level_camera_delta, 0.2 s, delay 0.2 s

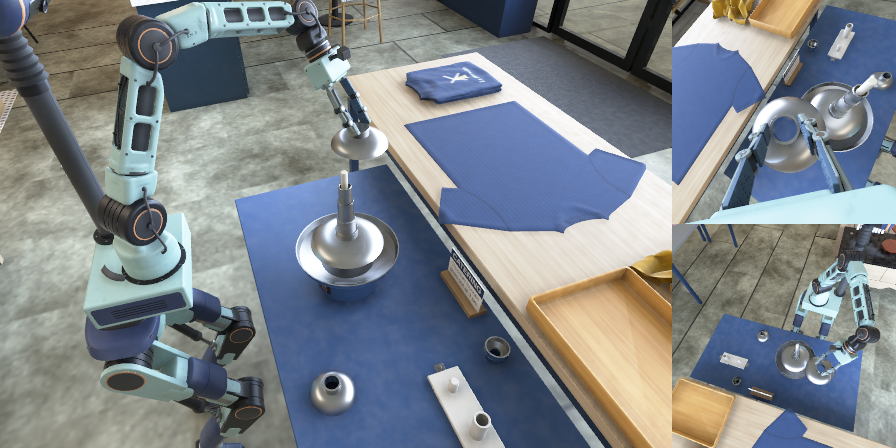R 29 586 1001, 46 85 -26, -48 0 -87, 49. Base. Camera 991, -3 68 73, 100 4 0

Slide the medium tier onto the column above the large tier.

R482441421500504500494
